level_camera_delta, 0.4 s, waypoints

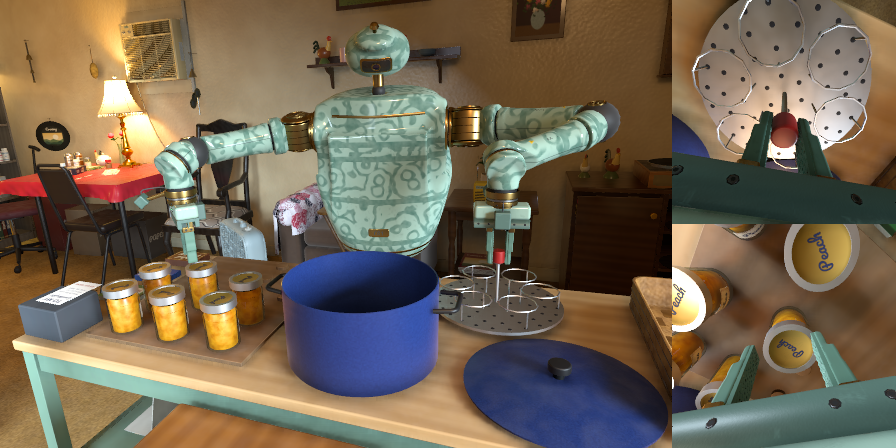R -355 353 1021, 0 100 0, -43 0 90, 57. L 336 378 963, -1 100 0, 97 1 -24, 25. Base. Camera 1282, -1 28 96, 100 5 0

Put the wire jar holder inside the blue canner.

R500500501 L468349475500494500487
